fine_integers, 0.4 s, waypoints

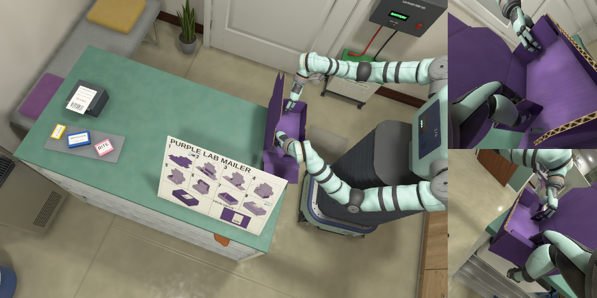R 554 -121 912, -1 -2 -100, 23 97 -2, 42, tips 13 17 106, 18 69 107, 4 73 105. L 592 91 915, 19 1 -98, -58 81 -10, 0, tips 12 -34 103, 17 -43 105, 4 -43 105. Base. Camera 771 665 2101, 2 -38 -92, -97 -23 8
55371,-12130,91199,-3562,-31169,324,4165,1313,1669,10559,1762,6898,10675,362,7290,10535,59233,9092,91499,-9148,28124,-747,0,1187,-3412,10335,1719,-4295,10460,382,-4314,10473,0,0,0

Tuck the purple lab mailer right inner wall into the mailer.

56153,-11838,91158,-1298,-31347,307,4458,1279,1046,10402,1762,6865,10469,371,6598,10516,59270,9133,90427,-9159,28240,-682,0,1767,-6448,8556,1586,-2272,9335,427,-3065,9794,-1,-5,-1
